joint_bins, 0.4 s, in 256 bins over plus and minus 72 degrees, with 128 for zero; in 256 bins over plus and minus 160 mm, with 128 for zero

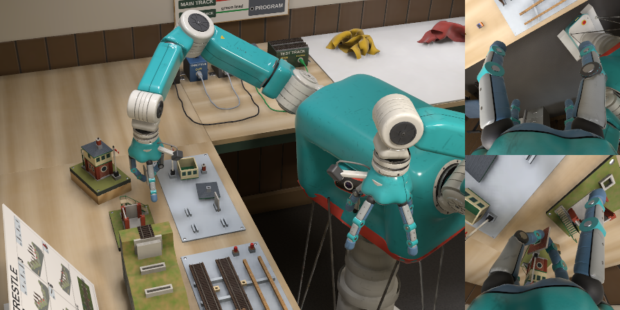R joints 124 70 -115 96 114 -80 59, 497 -335 897, -2 -11 -99, 94 -33 2, 0, tips 0 -5 122, 84 0 118, 0 6 123, -79 0 121. L joints 156 75 -120 86 -46 105 -56, 412 325 1133, 0 0 -100, 0 -100 0, 126, tips 0 73 123, 73 0 123, 0 -73 123, -73 0 123. Torso joints 278. Base. Camera 1197 927 1919, -51 -66 -56, -80 60 1

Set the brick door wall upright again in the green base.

121 105 134 104 132 125 127 0 128 128 128 128 128 128 128 128 128 129 128 129 128 128 128 128 128 128 128 255 128 128 128 128 128 128 128 128 128 128 128 128 128 128 128 128
